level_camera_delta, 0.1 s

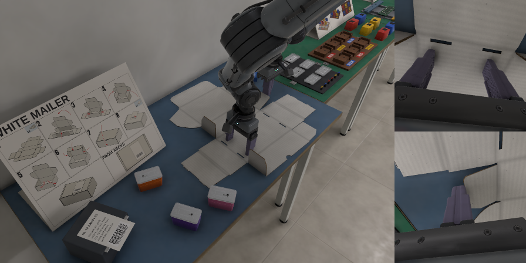R 270 718 1000, 1 100 1, -75 1 -66, 0. L 140 748 744, 0 100 0, -66 0 75, 80. Base. Camera 1563, 0 68 73, 100 0 0

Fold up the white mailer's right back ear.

R485483487499500501500 L500512499500500500501 B500500500
